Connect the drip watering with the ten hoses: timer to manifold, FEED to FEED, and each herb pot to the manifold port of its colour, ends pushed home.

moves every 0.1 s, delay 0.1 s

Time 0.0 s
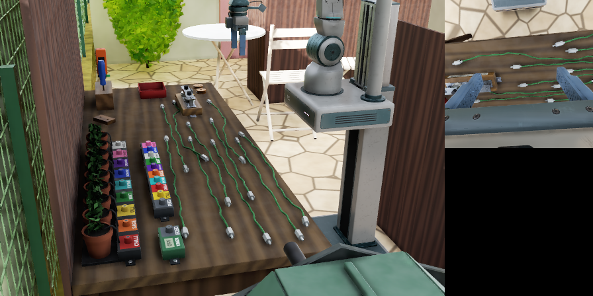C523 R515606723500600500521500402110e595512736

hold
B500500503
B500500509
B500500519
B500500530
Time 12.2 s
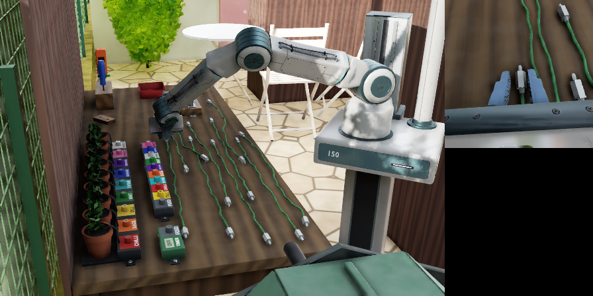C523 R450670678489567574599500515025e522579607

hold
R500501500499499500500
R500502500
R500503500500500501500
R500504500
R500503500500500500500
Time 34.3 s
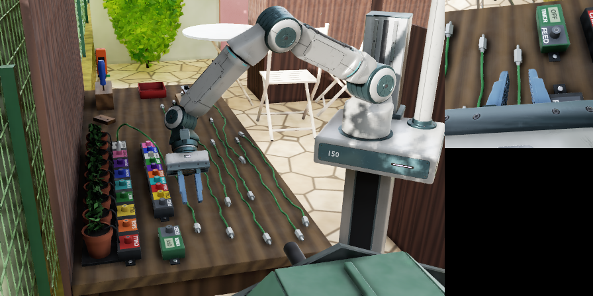C523 R481663540514571431402499479029e536562586

R508518471501503500500
R506518477
R503516487
R502513494
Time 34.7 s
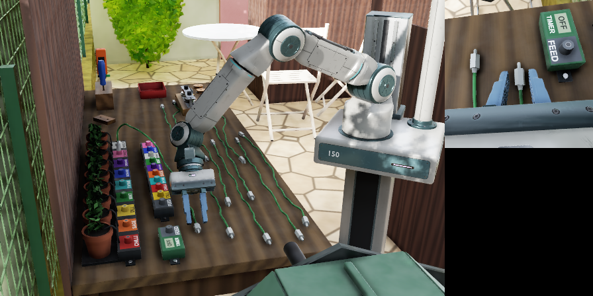C523 R483671528512571431402500482029e538566580

R501507498
hold
R500500500500500500471
hold
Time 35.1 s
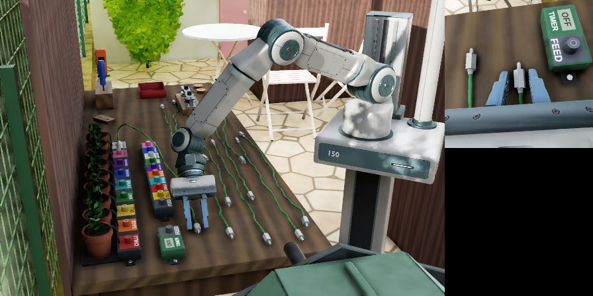C523 R484673527512571431402499482023e537568579

hold
hold
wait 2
R500489501501499501500
R499477504502498501500
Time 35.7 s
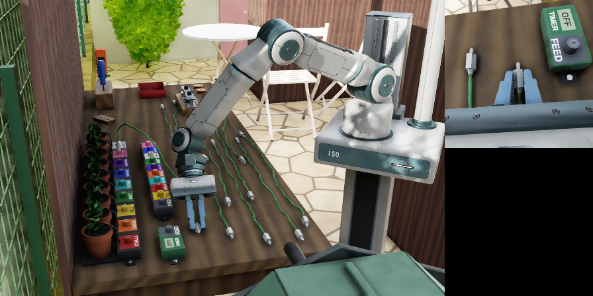C523 R484673528512571431402500482014e537568579

R499466511506494502500
R497461521511489503500
R494460532515485505500e516480497
R492464542516483506500
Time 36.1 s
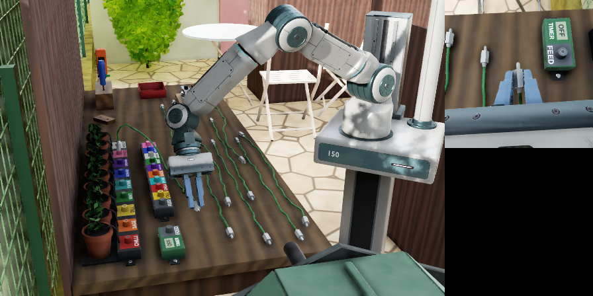C523 R483658534517579441404498471014e542560579

R490472550517482507500
R488478555517482508500
R487484557516482509500
R486489559515482510500
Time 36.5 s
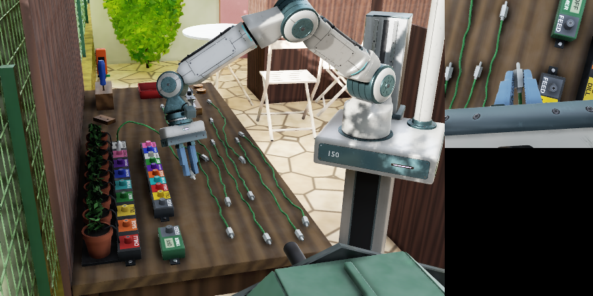C523 R479647555519593467415498447014e546553580

R485492560514482512500
R485494560514482513500
R484495559513482514500
R483496558512482514500
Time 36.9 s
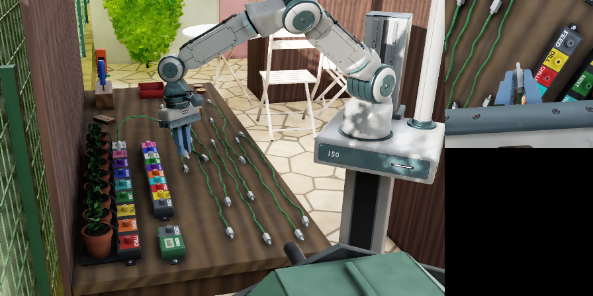C523 R473643581508599491432498426014e548549583

R483497558511482515500
R483498558510483516500e506487511
R482498557509483516500
R481498556508483517500
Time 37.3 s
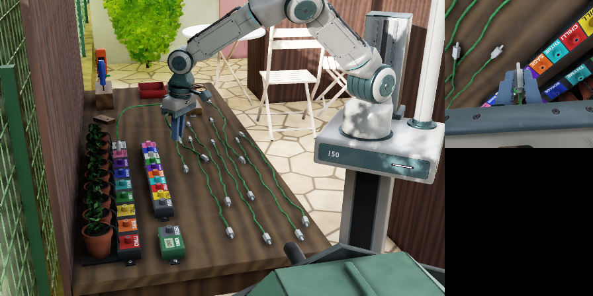C523 R466642606486599506454498411014e551543588

R481498555507482517500
R481499554505483517500
R482499548504485516500
R483499542503486515500
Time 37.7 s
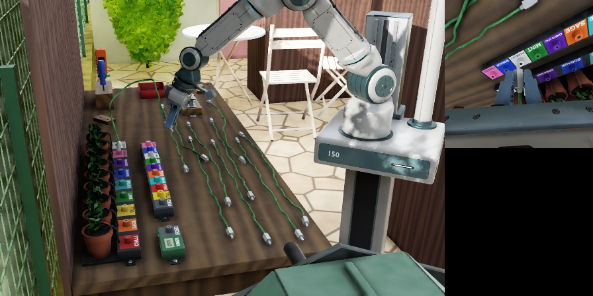C523 R458642629461592508478499402014e550537602

R484499537502487513500
R485499532501488512500
R485499528500489511500
R485499527500490510500
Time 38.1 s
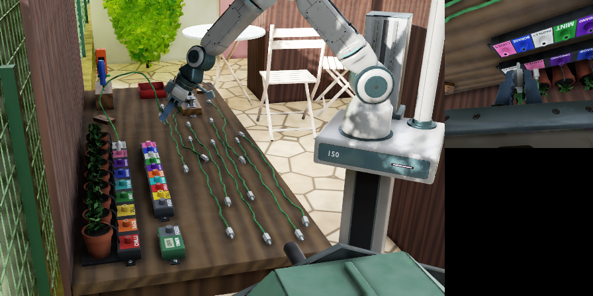C523 R451641645443582502497500400014e549535627

R480504520499489511500
R474509510498488512500
R472512505498488513500
R480519500498490512500
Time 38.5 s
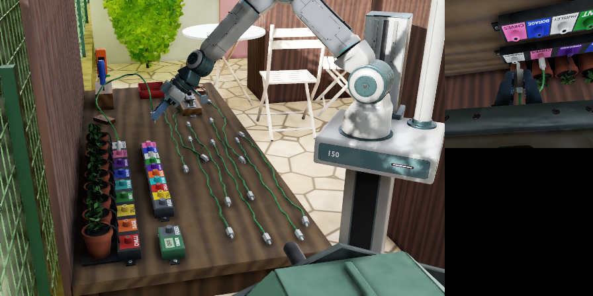C523 R442644652432572491513500401014e549542657

R490525498498492509500
R496524498
R499519498e497525519
R500511497e498514509
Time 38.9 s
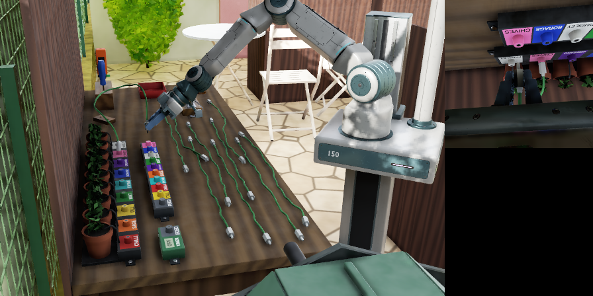C523 R438653652426565484522501402014e548560679

Re499505503
Re499500499
Re499500499
Re500500500
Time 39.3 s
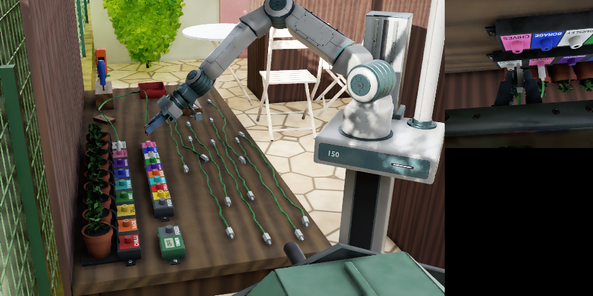C523 R438655652426565484522500402014e548563681

Re500500500
hold
R500500500
hold
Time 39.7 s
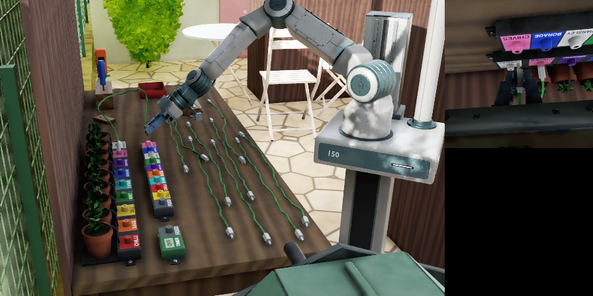C523 R438655652426565484522500402014e548563681

R501502500500501501500
R501504500
R500505500500501501500
R500506500
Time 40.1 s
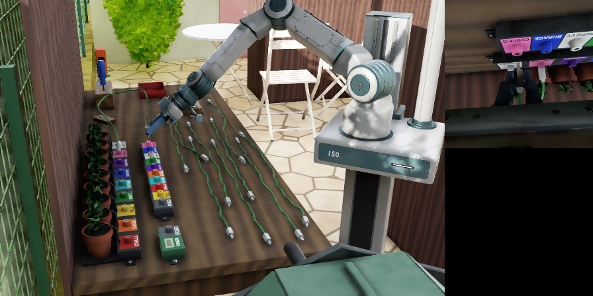C523 R438657652425564484521501402014e548565682

R501506500
R500506501
R500505500
R500506500
